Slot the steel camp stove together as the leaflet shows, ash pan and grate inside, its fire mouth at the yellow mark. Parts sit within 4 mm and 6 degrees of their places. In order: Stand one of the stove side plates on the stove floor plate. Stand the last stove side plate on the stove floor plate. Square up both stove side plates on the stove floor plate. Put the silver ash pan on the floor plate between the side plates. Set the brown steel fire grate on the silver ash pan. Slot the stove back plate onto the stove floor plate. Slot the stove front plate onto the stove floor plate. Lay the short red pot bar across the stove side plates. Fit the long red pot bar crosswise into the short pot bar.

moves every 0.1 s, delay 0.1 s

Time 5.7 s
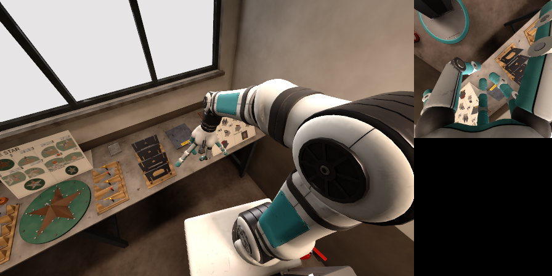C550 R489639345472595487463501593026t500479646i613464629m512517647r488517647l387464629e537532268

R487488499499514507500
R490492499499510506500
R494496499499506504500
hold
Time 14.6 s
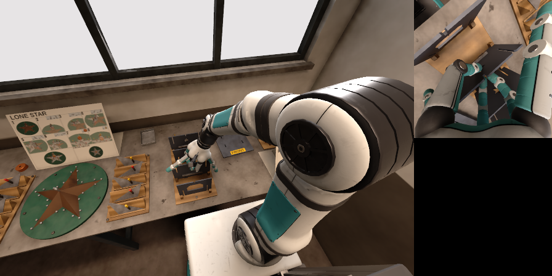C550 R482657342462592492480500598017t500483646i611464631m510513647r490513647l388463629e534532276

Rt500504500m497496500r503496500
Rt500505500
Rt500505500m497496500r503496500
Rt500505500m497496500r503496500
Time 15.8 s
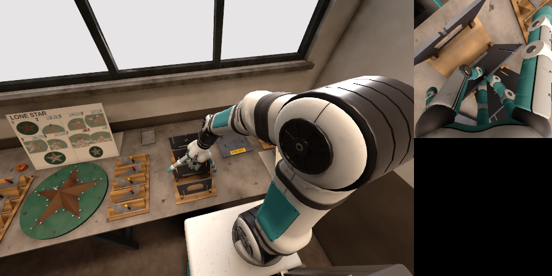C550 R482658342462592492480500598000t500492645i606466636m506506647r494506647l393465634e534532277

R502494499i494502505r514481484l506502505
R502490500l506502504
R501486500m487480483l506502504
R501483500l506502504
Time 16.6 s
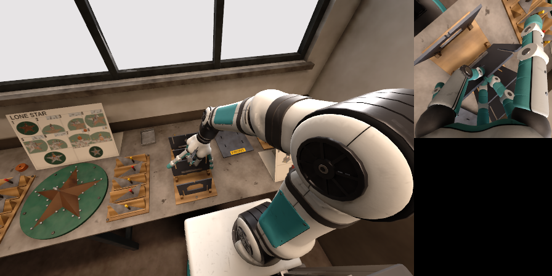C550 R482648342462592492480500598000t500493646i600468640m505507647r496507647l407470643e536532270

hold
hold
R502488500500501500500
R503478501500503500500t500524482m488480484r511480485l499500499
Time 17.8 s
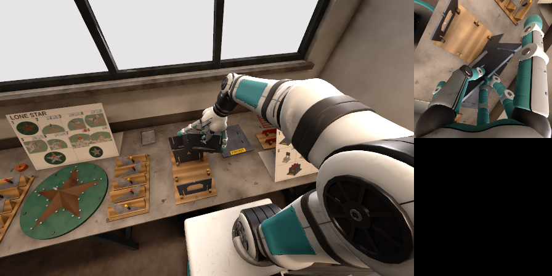C550 R500622359461592506517501598000t500493646i600468640m505507647r496507647l410471644e538532259

R528494524500517500500
R526496522500518500500
R526498521501518500500
R525500521501518500500
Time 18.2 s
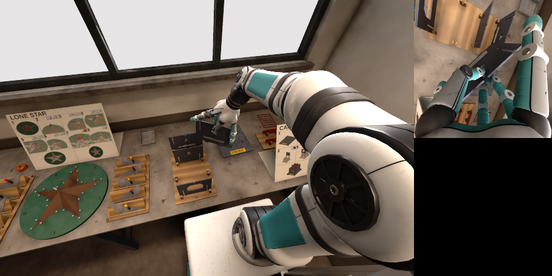C550 R512621369464592516543501590000t500493646i600468640m505507647r496507647l411471645e536532262

R525501521500517500500t500525481m490479484
R525502521500517499500
R525503521501518499500
R525504521501518500500
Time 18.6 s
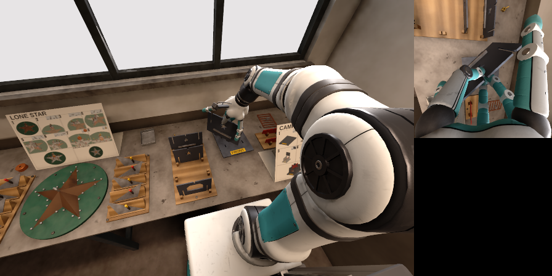C550 R523624379470592525566501575000t500493646i600468640m505507647r496507647l411471645e536532267

R526506521500517500500t500525480r508480486
R526508522500517500500
R528511524501517500500
R529514526501517500500
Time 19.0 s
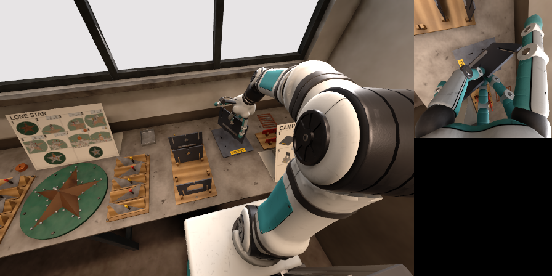C550 R535628389478592532583501555000t500493645i600468640m505507647r496507647l411471645e537532276

R531519527501517499500
R531524526501515499500
R528529523501513500500t500526480m491479485r507480487
R523532519500511500500
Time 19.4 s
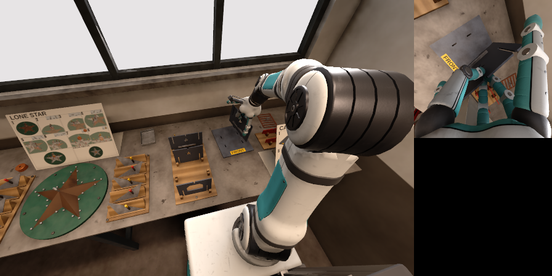C550 R548640401486592537594501535000t500493645i600468640m505507647r496507647l411471645e540534290

R515529512500508500500
R507524505501505500500
R502517500
R500511498501501499500
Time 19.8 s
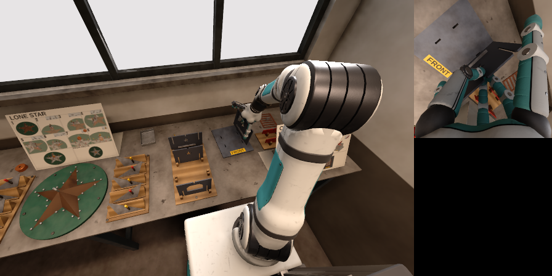C550 R553652405489592538596501526000t500493645i600468640m505507647r495507648l411471645e542537298

R500504498
hold
Rt500526479m492478484r507480486
hold
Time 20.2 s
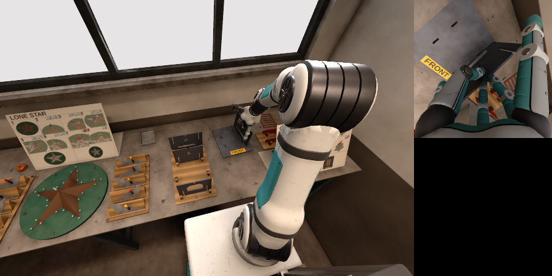C550 R553654405490592538597500526000t500493645i600468640m505507647r495507648l411471645e542538299

hold
Rm493478485r506480487
R500497498
R499497498
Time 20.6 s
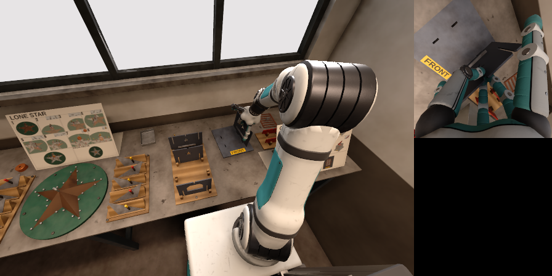C550 R553654405490592538597500526000t500493645i600468640m505507647r496507647l411471645e542537299

hold
hold
Rr505480488
hold
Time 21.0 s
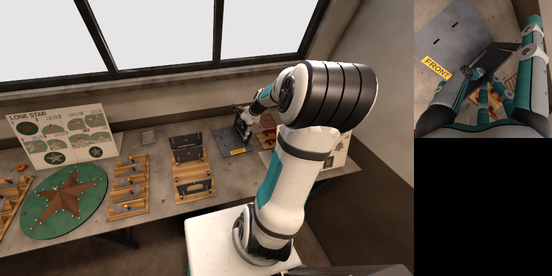C550 R552654405490592538597500526000t500493645i600468640m505507647r496507647l411471645e542537299

hold
hold
R501498499500501500500
R502498498
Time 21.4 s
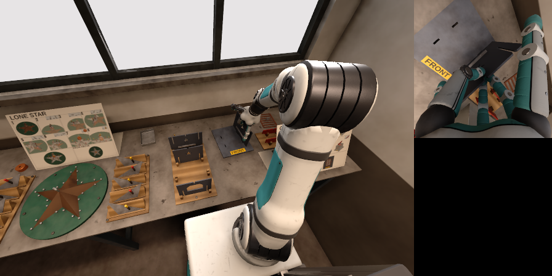C550 R553654405490592538597500525000t500493645i600468640m505507647r495507648l411471645e542537299

R502498498501501500500
R501498498501502500500
hold
hold
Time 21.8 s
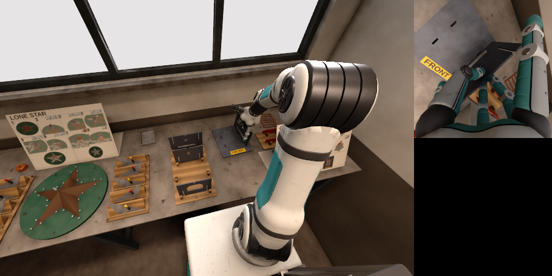C550 R553654404491592539597499523000t500493645i600468640m505507647r495507648l411471645e542537299

Rt500527478m494478485r504480487
hold
R501497499
R501498499500500499500
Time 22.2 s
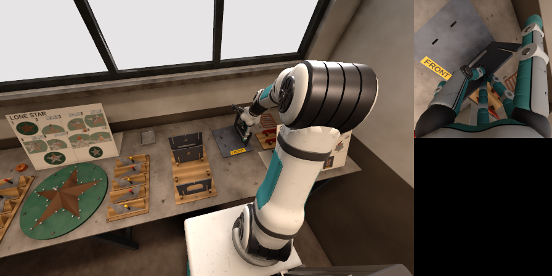C550 R553654404491592539597500523000t500494645i600468640m505507647r495507647l411471645e542537299

R501498499499500499500
R500498499499500499500m495478486r503480489
R500498499
R501499498500500499500
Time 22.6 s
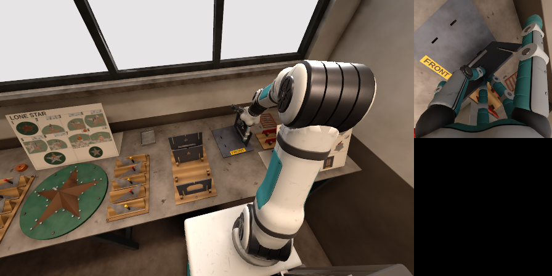C550 R553655405493592538597498524000t500494645i600468640m505507647r495507648l411471645e542538299

R501499498
hold
R500498499
R500499499
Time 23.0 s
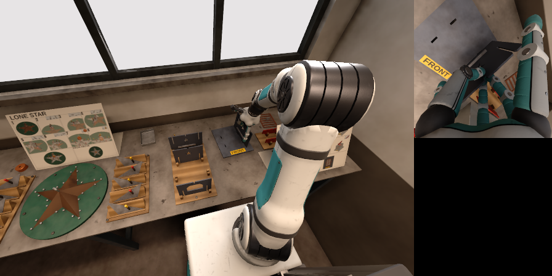C550 R553655404493592538597498524000t500494645i600468640m505507647r495507648l411471645e542538300

R501499499
R501499499
hold
R500499498
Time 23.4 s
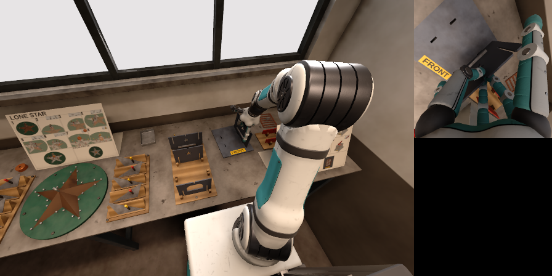C550 R553656405493592538597498524000t500494645i600468640m505507647r495507648l411471645e542538300

R500499498
R501500499
R501501499
hold
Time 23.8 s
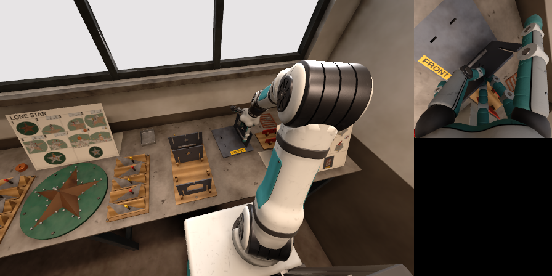C550 R553657405493592538597497524000t500494645i600468640m505507647r495507648l411471645e542538300

hold
Rt500527477m496478486r502480488
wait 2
R500496500
R500492500
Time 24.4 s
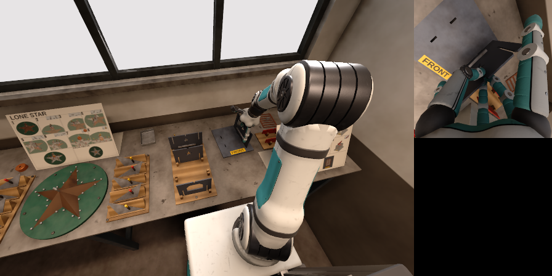C550 R553657404493592538597497523000t500494645i600468640m505507647r495507648l411471645e542538300

R500492500
R500494499500501499500
R499495499499501499500
hold
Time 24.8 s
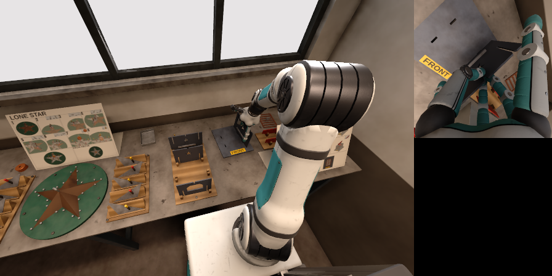C550 R553655404494593537597497523000t500494645i600468640m505507647r495507648l411471645e542538300

R500496500500501499500
Rr501480489
hold
hold
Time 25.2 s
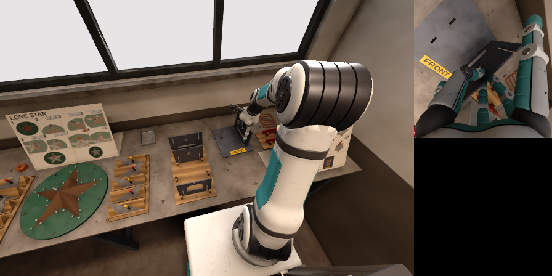C550 R553655405496593536597496522000t500494645i600468640m505507647r495507648l411471645e542538300

R500497499500500499500
hold
R499498499
hold
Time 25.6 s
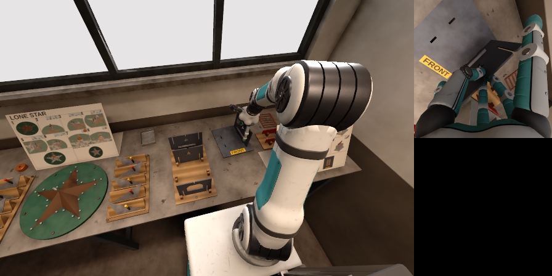C550 R553655405497593536597495522000t500494645i600468640m505507647r495507648l411471645e541538300

R500498499500500499500
R501498499
Rm497478486
R501499498
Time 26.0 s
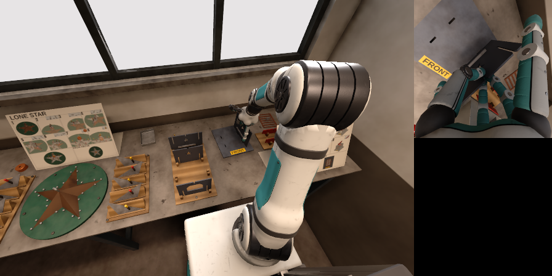C550 R553655405498593536597494522000t500494645i600468640m505507647r495507648l411471645e541538300

hold
R500499499
R500499499
hold
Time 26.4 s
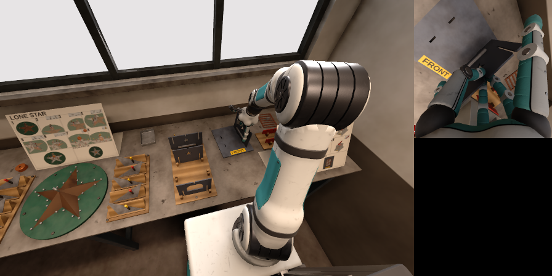C550 R553656405498593536597494522000t500494645i600468640m505507647r495508648l411471645e541538300

R501499498
R501500498
R500501499
R500501499
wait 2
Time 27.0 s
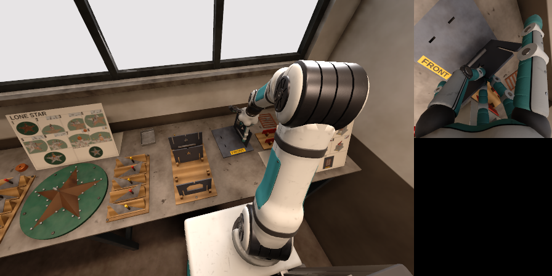C550 R553656405498593537597494522000t500494644i600468640m505507647r495508648l411471645e541538301

R500497498
R500493498
R500493499501500500500
hold
R501496499501500499500
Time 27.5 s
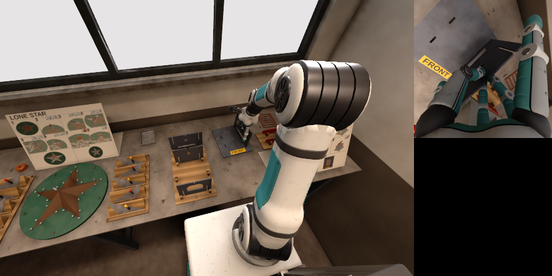C550 R552655405498593537597494522000t500494644i600468640m505507647r495508648l411471645e541538300

hold
R500496499500501499500
hold
hold
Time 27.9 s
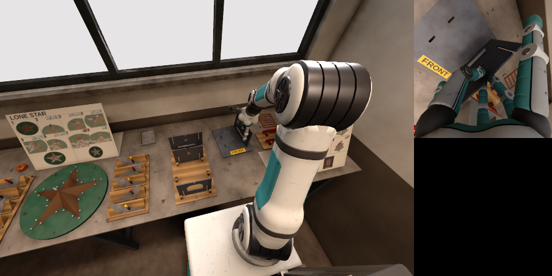C550 R552655405499593537597492521000t500494644i600468640m505508647r495508648l411471645e541538299

hold
R501497499501500499500
hold
hold
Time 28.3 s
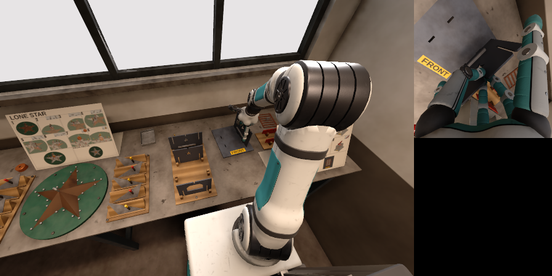C550 R553655405500593537597491521000t500494644i600468640m505508647r495508648l411471645e541537299

R500497498500501499500
hold
R500498498
R501499499
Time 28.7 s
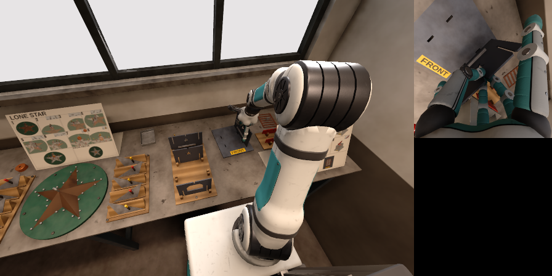C550 R553655405502593537597490520000t500494644i600468640m505508647r495508648l411471645e540537299

R501499499
R500499499
R500499498
hold
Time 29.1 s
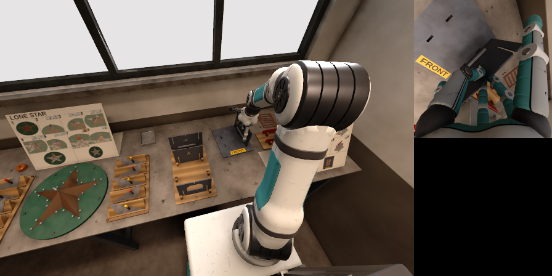C550 R553656405502593537597490520000t500494644i600468640m505508647r495508648l411471645e540538300

R501499499
hold
R500499499
R500499498
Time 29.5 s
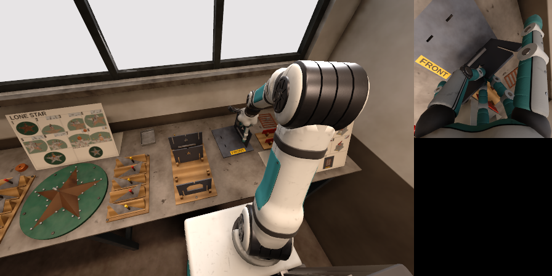C550 R553656405502593537597490520000t500494644i600468640m505508647r495508648l411471645e541538300

R500500498
hold
Rt500527477m498477487r500480490
hold
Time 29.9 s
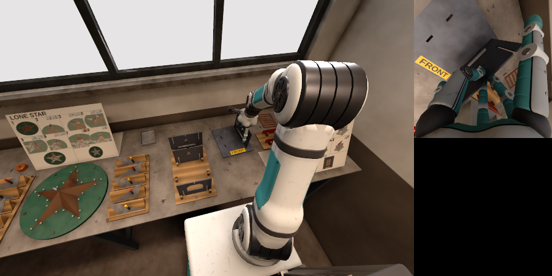C550 R553657405502593537597490520000t500495644i600468640m505508648r494508648l411471645e541538300

hold
R499498499
R498499498
R498500498
R498499498m496477486r502480488
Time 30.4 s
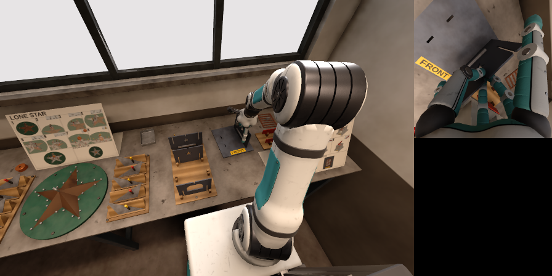C550 R552658405502593537597490520001t500495644i600468640m506508648r494508648l411471645e540538301

hold
R500499499t500521484m493485490r506487492
Rt500508495m499494497r501494498
Rt500499500m501500500r500500501
Rm501500500r499500500
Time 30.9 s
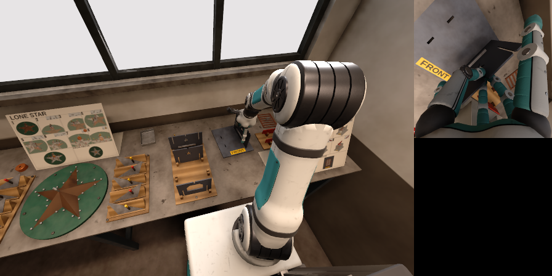C550 R552658405502593538597490520003t500493645i600468640m506509648r493509649l411471645e540538301

Rt500499499
Rt500500499m500500499r499500499
Rt500498499m502502499r498502499
Rt500497499m503503499r498503499
Rm503504499
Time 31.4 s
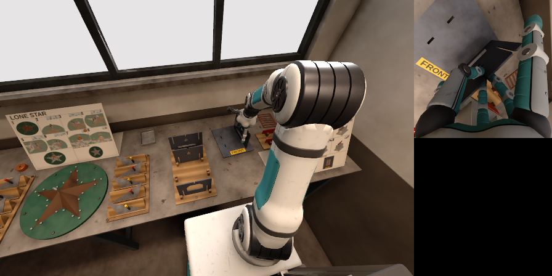C550 R552658405502593537597490520007t500491645i600468640m508510648r492510648l411471645e540538301

Rt500498501i504499497m501503500l492497496
Rt500498502i507498495m500501500r500501499l485495491
Rm499499500r501500499l484495490
Rt500499501i507498494r501499499l486495490
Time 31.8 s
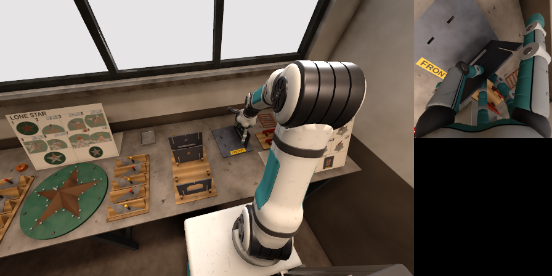C550 R552658405502593537597490520013t500487645i604466637m509513647r491512647l402468640e540538301

Rt500499501i506498495l489496492
Rt500497501i506498494m501501500r499501500l492497494
Rt500494501m502504500r497504500
Rt500495500i502499498l498500498
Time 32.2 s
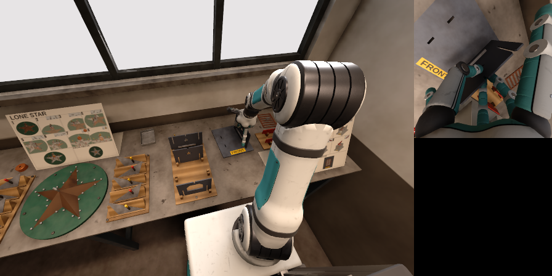C550 R552658405502593537597490520014t500485647i611464631m509512647r491512647l388463630e540538301

Ri504498496l499500499
Ri504499496m501501500r499501500
Ri502499498l497499497
R501498498t500499500m501501500r500501500
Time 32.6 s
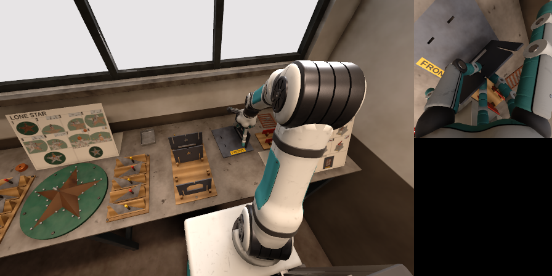C550 R552658405502593537597490520021t500481647i611464631m511515647r489515647l389464631e540538301

R501491497i502499498
R500483496t500498500i501500499r499501500
R500477495m501501500r499501500
R497475493500499500500
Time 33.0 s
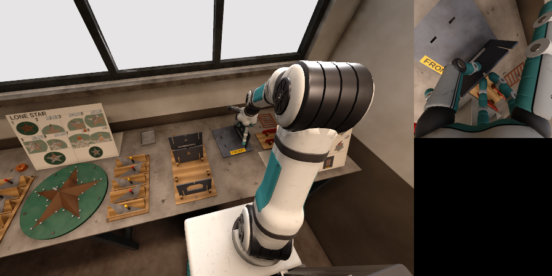C550 R551652403502593537597490520024t500479647i612464630m512516647r488516647l388464630e540536296

R485478492499495500500
R472484491498491499500
R464488490498487498500
R460491490500484497500
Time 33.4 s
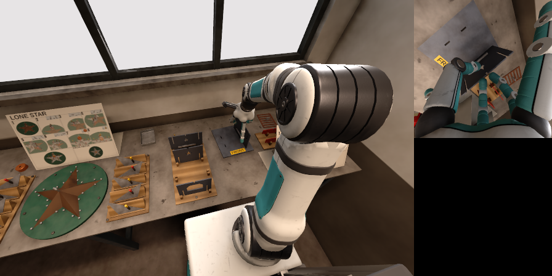C550 R540644400499593536594489533025t500479647i613464629m512517647r488517647l388464630e537534290

R463494490501483497500
R467495491502483496500
R471496492503483496500
R474496493503483496500
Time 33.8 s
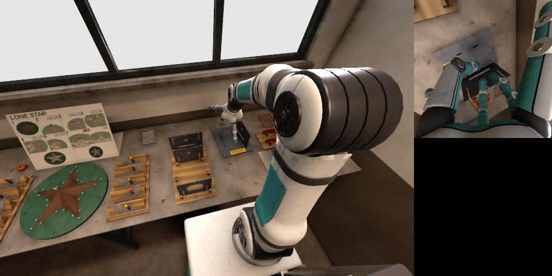C550 R525642397495593538581481555025t500479647i613464629m512517647r488517647l388464630e535533285

R476497493502483495500
R478497494502483495500
R479497495502483495500
R479497495501484495500
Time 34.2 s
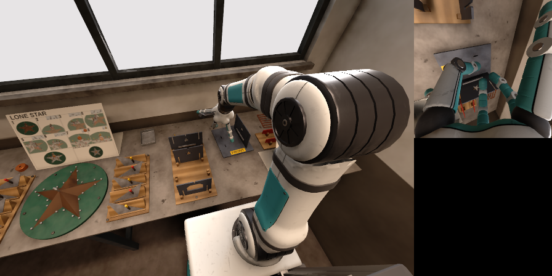C550 R514641395493592539562473574025t500479647i613464629m512517647r488517647l388464630e534533283

R479498495499484494500
R480498495498484494500
R480498495497484494500
R480498495496484493500
